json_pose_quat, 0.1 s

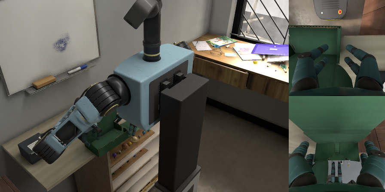R 337 -95 879, 2 73 -68, -100 4 0, 112, tips 19 -73 126, 19 73 127, -19 71 128, -19 -72 128. L 349 116 933, 1 -6 -100, 4 100 -6, 42, tips 18 30 131, 19 -28 132, -19 -28 132, -19 28 131. Base. Camera -526 713 1865, 55 -63 -55, -76 -65 0
{"right": {"position": [0.337, -0.095, 0.879], "rotation": [0.286, -0.637, 0.660, 0.277], "gripper": 0.112, "thumb": [0.019, -0.073, 0.126], "index": [0.019, 0.073, 0.127], "middle": [-0.019, 0.071, 0.128], "ring": [-0.019, -0.072, 0.128]}, "left": {"position": [0.349, 0.116, 0.933], "rotation": [0.005, 0.021, 0.999, -0.030], "gripper": 0.042, "thumb": [0.018, 0.030, 0.131], "index": [0.019, -0.028, 0.132], "middle": [-0.019, -0.028, 0.132], "ring": [-0.019, 0.028, 0.131]}, "base": [0.000, 0.000, 0.000]}

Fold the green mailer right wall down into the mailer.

{"right": {"position": [0.334, -0.126, 0.891], "rotation": [0.277, -0.596, 0.699, 0.281], "thumb": [0.019, -0.074, 0.126], "index": [0.019, 0.074, 0.127], "middle": [-0.019, 0.073, 0.127], "ring": [-0.019, -0.073, 0.127]}, "left": {"position": [0.350, 0.073, 0.934], "rotation": [0.022, 0.022, 1.000, -0.003], "gripper": 0.045, "thumb": [0.018, 0.031, 0.131], "index": [0.019, -0.030, 0.131], "middle": [-0.019, -0.030, 0.131], "ring": [-0.019, 0.030, 0.131]}}
